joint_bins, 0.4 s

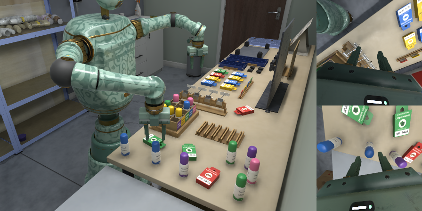R joints 107 54 -115 100 -111 87 -97, 480 -306 130, 0 1 -100, 90 43 0, 51. L joints 109 72 -104 116 125 -105 27, 410 359 189, 0 2 -100, 76 65 2, 50. Torso joints 354. Base. Camera 858 -1004 697, -41 78 -48, 89 45 -2

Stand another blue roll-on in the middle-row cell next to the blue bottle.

118 125 127 123 126 119 132 117 128 128 128 128 128 128 128 115 128 128 128 128
